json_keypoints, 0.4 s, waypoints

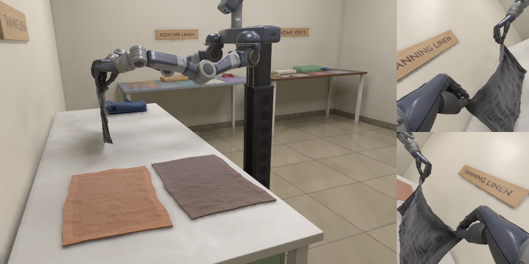R 781 -203 1121, 41 41 -82, 58 58 58, 0, tips 18 42 126, 22 55 127, 9 57 128, -13 47 121, -28 49 109. L 780 204 1123, 36 -35 -87, -62 61 -50, 0, tips 16 -45 123, 23 -56 127, 5 -41 121, -12 -47 122, -28 -49 110. Base. Camera 859 1609 1301, -33 -90 -28, -94 35 -3
{"right": {"points": [731.6, -252.0, 1219.2, 774.8, -208.9, 1115.4, 786.4, -197.3, 1126.9], "thumb": [17.7, 42.4, 125.7], "index": [22.4, 54.9, 126.8], "middle": [9.3, 57.1, 127.9], "ring": [-12.7, 46.8, 121.4], "little": [-27.6, 49.1, 109.0]}, "left": {"points": [737.5, 245.3, 1226.7, 774.0, 209.7, 1117.6, 786.3, 197.5, 1127.5], "thumb": [15.6, -45.2, 123.5], "index": [23.0, -56.1, 127.3], "middle": [4.6, -40.8, 121.4], "ring": [-12.3, -47.4, 121.8], "little": [-27.8, -48.9, 109.5]}, "base": [0.0, 0.0, 0.000]}

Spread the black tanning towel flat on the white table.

{"right": {"points": [727.5, -252.6, 1218.0, 769.6, -210.2, 1113.4, 781.2, -198.6, 1124.7], "thumb": [21.9, 89.6, 97.2], "index": [18.4, 27.5, 113.0], "middle": [4.7, 38.9, 118.1], "ring": [-12.7, 46.7, 121.4], "little": [-27.1, 49.1, 108.7]}, "left": {"points": [732.9, 246.6, 1223.8, 769.4, 211.0, 1114.6, 781.7, 198.8, 1124.6], "thumb": [21.5, -83.1, 99.5], "index": [17.6, -24.0, 111.3], "middle": [5.0, -37.5, 118.7], "ring": [-12.3, -47.6, 121.8], "little": [-27.7, -49.7, 109.5]}, "base": [0.1, -0.1, 0.000]}
